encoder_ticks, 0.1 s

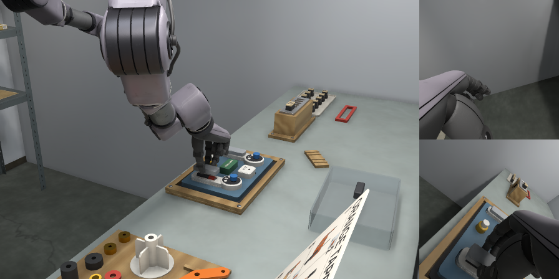R joints -44 4 96 -37 -23 59, 177 -324 67, 1 0 -100, 91 -40 1, 21, tips 15 29 124, 22 66 125, 5 66 125, -12 42 56, -28 40 52. L joints 38 -17 32 150 37 -155, 622 -32 134, 0 0 -100, -100 0 0, 96, tips 15 12 123, 26 -105 124, 5 -106 125, -16 -106 122, -40 -102 103. Torso joints 737. Base. Camera -814 -395 569, 92 6 -40, 7 -100 1
1547,2097,3144,1625,1791,2715,21,15,29,124,22,66,125,5,66,125,-12,42,56,-28,40,52,2479,1852,2415,3760,2467,280,96,15,12,123,26,-105,124,5,-106,125,-16,-106,122,-40,-102,103,737,0,0,2048

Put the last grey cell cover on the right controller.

1546,2100,3145,1636,1792,2709,7,16,42,121,22,59,123,5,61,123,-12,42,56,-27,39,52,2478,1852,2415,3760,2467,280,96,15,12,123,26,-105,124,5,-106,125,-16,-106,122,-40,-102,103,737,0,0,2048
